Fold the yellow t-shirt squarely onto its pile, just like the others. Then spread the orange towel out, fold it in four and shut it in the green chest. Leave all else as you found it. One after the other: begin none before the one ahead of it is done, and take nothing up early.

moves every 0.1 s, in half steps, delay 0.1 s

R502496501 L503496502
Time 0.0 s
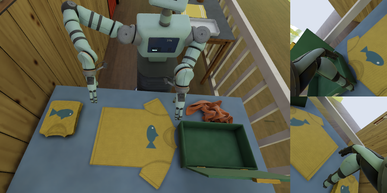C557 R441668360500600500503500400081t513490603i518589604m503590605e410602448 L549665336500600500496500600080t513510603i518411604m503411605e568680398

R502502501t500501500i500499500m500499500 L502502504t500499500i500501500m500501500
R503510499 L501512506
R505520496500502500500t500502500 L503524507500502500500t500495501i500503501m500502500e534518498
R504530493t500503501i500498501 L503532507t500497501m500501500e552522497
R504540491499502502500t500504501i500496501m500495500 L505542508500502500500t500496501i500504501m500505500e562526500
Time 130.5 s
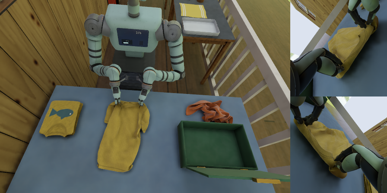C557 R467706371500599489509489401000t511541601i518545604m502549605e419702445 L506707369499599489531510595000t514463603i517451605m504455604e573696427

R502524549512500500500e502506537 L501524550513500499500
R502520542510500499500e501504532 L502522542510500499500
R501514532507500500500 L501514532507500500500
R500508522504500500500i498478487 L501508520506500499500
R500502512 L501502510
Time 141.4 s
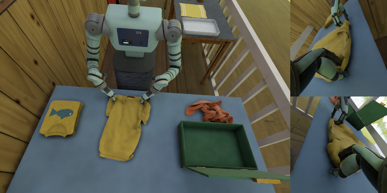C557 R453718384501600500579499439030t513519604i517561605m503562605e410702459 L513718379500600499585500553026t513479604i518441605m504439605e571702446

Rt500503500i500497500m500499500 Lt500503501i500499501m500501501
Rt500498501i500501501
Rt500499500i500499500 Lt500502501
Rt500506499i500496499m500498500 L502500501t500498500i500501500m500501500
R498502503t500502500i500497500m500497500 Lt501490498i500506499m500504499
Rt500499500i500499500m500498500 Lt500499500i500501500m500503500
Rt500505499i500496499m500498500
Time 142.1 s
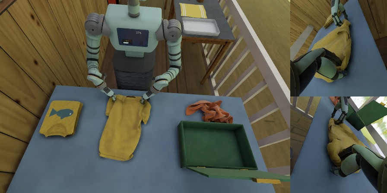C557 R453718384501600500579499439022t513524604i518558605m504560605e410702460 L513718379500600499585501553021t513477604i518444605m504442605e571702446

R499500502t500499500i500499500m500498500 L501500503i500498500m500501500
Rt500504499i500497500m500499500 Li500498500
R499500502t501509498i500494499m500497500 Li500498500
Rt500497501i500501501m500501501 Lt500498500
R498502503t500496501i500501500 Lt500495499i500501500m500501500
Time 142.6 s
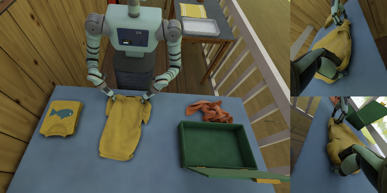C557 R452718384500600500579500439014t513529603i518554605m504557605e410702460 L513718379500600499585501553020t513478605i518445605m504444605e571702446

Rt500501500i500497500m500499500 L503500502t501488497i500506499m500503499
Rt501512497i500492498m500496499 Lt502482494i500511497m500506498
R499500502t500499500i500501500m500500501 Lt501484494
R499500502t500498501i500501501m500501501 L499500502t501491497
R499502502t500501500i500498500m500499500 Lt500499500i500502500m500501501
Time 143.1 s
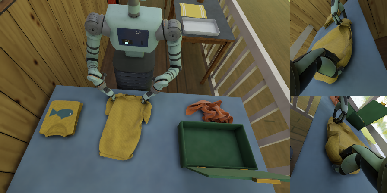C557 R452719384500600500579500439011t513530603i518552604m504555604e409702460 L514719379500600499585500553000t514463601i518452603m504449603e571702447

Rt500496501i500502501m500500501 L501500503t500502501i500500501m500499501
Ri500503501 Lt499504502i500499501
R499502502i500504501m500500501 L500502500t499504502m500499501
Rt500499501i500502501 Lt499504502
R499502502t500501500i500501500 L501502503i500498501
Rt500507498i500497499m500498499 Lt500504501i500497501
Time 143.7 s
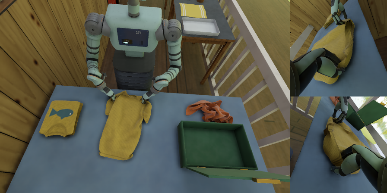C557 R452718384501600500579500439016t513525605i517552605m504554605e409702460 L514719380500600499585501553005t513468603i518452604m504449604e571702447

R498502503t500503500i500498500m500497500 L503502502t500501500
Rt500503499i500499500m500499500 Lt501493498i500502500m500501500
Rt501508498i500496499m500498500 Lt501485495i499507498m500504499
Rt501515495i500491497m500496499 L501500503t502483494i499509497
Rt501516494i500490496m500495498 Lt501488495m500504499
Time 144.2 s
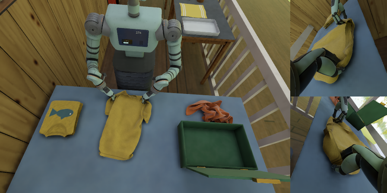C557 R452719385500600500579500439006t514532603i517549604m504552604e409702460 L514719380500600499585501553000t513464602i517452604m504450604e572702447

L502502501t501490496i500507497
Ri499492497m500497499 Lt501493497i500505498m500502499
R501502503 Lt501495498i500503499m500501500
Lt500498500i500502500m500500501
Rt501509497 Lt500499500i500501500m500499501
R499502502t501508497i500493498
Lt500499500
Rt501511495i500491497m500497499 Lt501494498i500504499m500502500
R498504503 L503502502t501487495i500508497m500504499
Lt502486494i500509497
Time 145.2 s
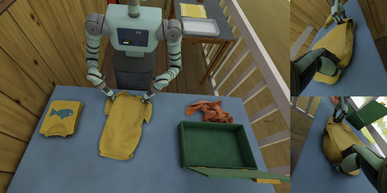C557 R452719385501600500579500439000t513536602i518547604m503549604e409702460 L514719380500600499585501553000t513465603i517452604m504451604e572702447

R498502503m500497499 L502502504i499510496m500504498
R498502503 L502502504t501486494
hold
hold
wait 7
R498494499500502500500 L503494499501498498500
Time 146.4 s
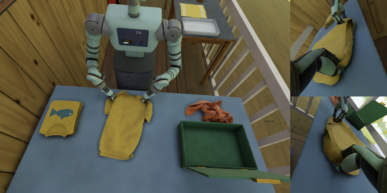C557 R451719385501600500579500439000t513536602i518547604m503548604e409702460 L514719380500600499585501553000t513464603i517452604m503452604e572702447

R498486496499502502500 L502484497
R498474492497504501500m500497499 L503472492498496499500
R499462490497506501500 L504462491497494501500
R498452484496506500500 L503454488497494501500
R497448482494506501500e497494465 L503448485496494500500
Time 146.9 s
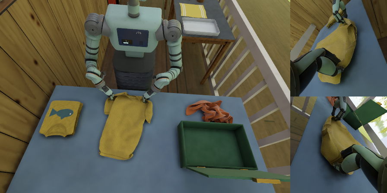C557 R451712382500600498577499436000t513537602i518547604m503547603e408701457 L515712378500600499583501556000t513464603i517452604m503452604e573701444

R497448479494508501500e497494460 L502448482496492500500
R498446477496508500500e495492456 L503448481494492501500
R497448475496508500500 L504448479494494501500
R497448475494508498500 L503448476494492501500e495488459
R497448475493508500500 L503450476494492501500e494488458
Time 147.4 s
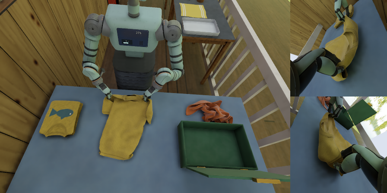C557 R450699375500600494572496431000t513537602i518547604m503547603e406699446 L516698372500600494579504561000t513464603i517452604m503452604e573698433

R497448475494508501500 L503450476494492501500e496484455
R497450472494508498500 L503450473494492501500e498482456
R498450470494508498500 L503450473494492501500e498480456
R498452470493508500500 L501452472494492501500e497480457
R497452472493508500500 L503452469493492500500e497478457
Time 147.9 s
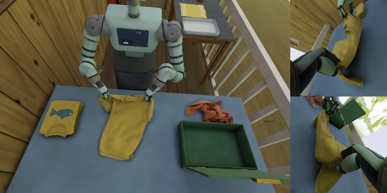C557 R449685367499599488566492426000t513537602i518547604m503547603e404694433 L516685364500599489574508567000t512464603i517452604m503452604e572694421

R497452472492510497500 L503452469492492502500e495478459
R498452470492510497500 L502452468492492502500e493478462
R499454468491508499500 L502454468492490502500e492478461
R497454467491508499500 L503454466492490502500e491478466
R497456467491508499500 L503456466492492502500e490478467
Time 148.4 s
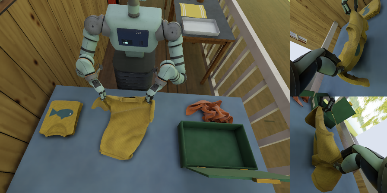C557 R449673358499598481560485421000t513537602i518547604m503547603e404688422 L517673354499598482568513572000t512464603i517452604m503452604e571688410

R497456467491508499500 L501456465492492502500
R498462473494508498500 L501462469492492502500
R499468476494506498500 L502468475492494502500
R499476483493504500500 L501476479494496501500
R500482488496504500500 L501482487497496501500
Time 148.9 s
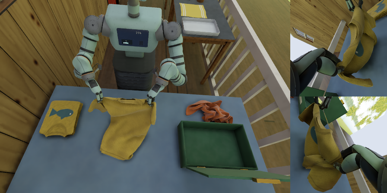C557 R448663349499597475554480418000t513537602i518547604m503547603e405682413 L517663345499597476563519576000t512463603i517452604m503452604e569682402

R500488496i499491496 L500488496497498501500
hold
hold
Rt502511496
L501498503
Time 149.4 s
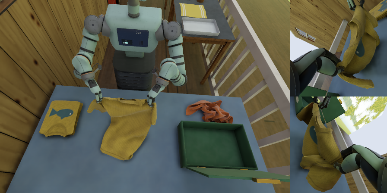C557 R448662348499597474553479418000t513537602i519547604m503547603e406681411 L517662343499597475562521576000t512463603i517452604m503452604e568680400

hold
Ri498490496m501497499
hold
Rt502511495
Rt502511495
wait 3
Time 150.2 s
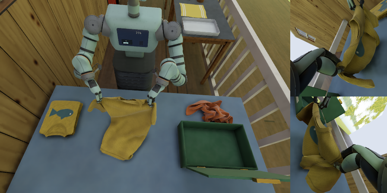C557 R448662347499597474553479418000t512538602i517547604m504547604e406681411 L517662343499597475562521576000t512463603i517452604m503452604e568681400

hold
Ri500489496
hold
hold
R499488497m500496499 L501488498500498500500
R499478490497502501500 L501478491499496502500
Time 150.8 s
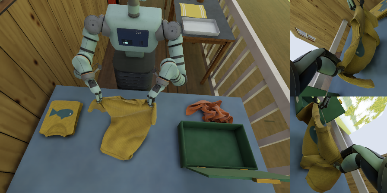C557 R448662347499597474553479418000t513538602i518547605m504547604e406681411 L517662343499597475562521576000t512463603i517452604m503452604e568681400

R498470484497504501500e510484478 L503470485497496501500
R499462480497506498500t502512495 L502462482494494501500
R499452476494508498500 L501452477493492503500e485474471
R498444473494508498500 L501444472493492503500e483468468
R497442472494508498500i498489496 L502442471493492503500e486464470
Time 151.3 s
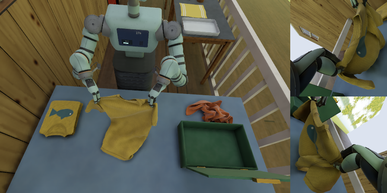C557 R447653342498596471549476416000t513537602i519547605m504546604e407676405 L518654338499596472557524579000t512463603i517452604m503452604e567675395

R498442470492508497500 L504442472493492503500e488462471
R500442471492508497500 L504442472493492503500
R500442471492508497500t502513494m500496498 L502442471492492505500
R498442470492508497500i500488495 L502442471491492503500
R498444470491510496500 L504444472491492503500
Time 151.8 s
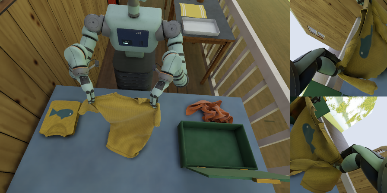C557 R447638333498594466542470414000t512537602i517547605m504546604e410664396 L518638329498594466550530581000t512463603i517452604m503452604e563664386

R497444472489510498500 L504442472491492503500
R497442472489508498500 L504442472491490503500
R500442471491508496500i498489495e517462480 L501442472491492503500
R500444471491508496500e519464481 L501444472491492503500
R498444473491508496500 L504444472490492505500
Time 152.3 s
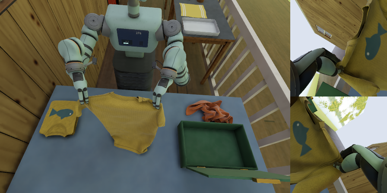C557 R446623323498591459534462414000t513537602i519546605m503546604e413653390 L519623320498591459543538582000t512463603i517452604m503452604e561653381

R498444473491508496500 L504444472490492505500
R498442470488508497500 L502442471490492505500
R498442470488506497500 L501442472490492505500
R498442473488506497500 L503444473488492504500
R498444473488508497500 L504444472488492504500
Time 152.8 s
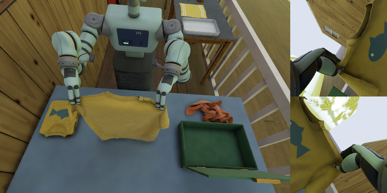C557 R446608314498587451527454416000t512537602i517547605m503546604e416642385 L520608310497587452535546582000t512463603i517452604m503452604e558642377

R498444473486508496500 L502444471487494506500
R498444473486506496500 L501444472487494506500
R499452476488506497500 L502450478488494504500
R500458481489506498500 L503458481489494502500
R501466487491504499500 L503468485491496503500
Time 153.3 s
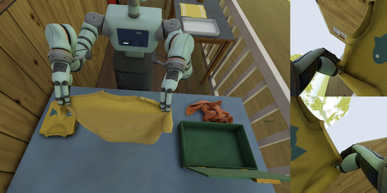C557 R446595306497582443520445419000t512537602i517547605m503546604e418631383 L520595302497582443528555579000t512463603i517452604m503452604e556631375

R500476493494502498500 L501476491493498503500
R499486497 L501486498
R499494502498500499500
hold
hold
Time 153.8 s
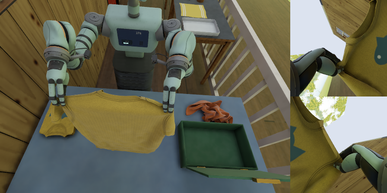C557 R446589302497579439517440422000t512537602i517547605m503546604e419627383 L520589299497579439525560576000t512463603i517452604m503452604e556628375

hold
hold
hold
R501496506 L501496506
hold
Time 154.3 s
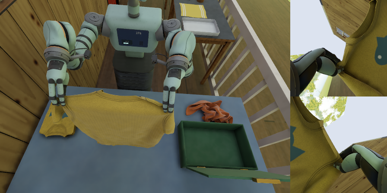C557 R446589302497579439517440422000t512537602i517547605m503546604e419627383 L520589299497579439525560576000t512463603i517452604m503452604e556628375

hold
hold
hold
hold
hold
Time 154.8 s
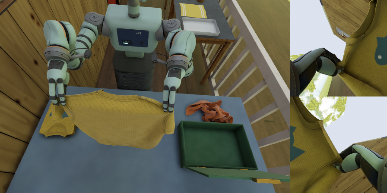C557 R446589303497579439517440422000t512537602i517547605m503546604e419627383 L520589299497579439525560576000t512463603i517452604m503452604e556628375

hold
hold
hold
hold
hold
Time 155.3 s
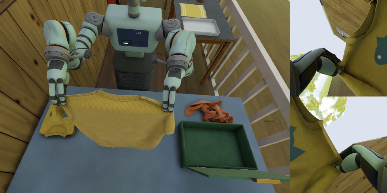C557 R446589303497579439517440422000t512537602i517547605m503546604e419627383 L520589299497579439525560576000t512463603i517452604m503452604e556628375

hold
hold
hold
hold
R499498494496500500500 L499496494497498501500
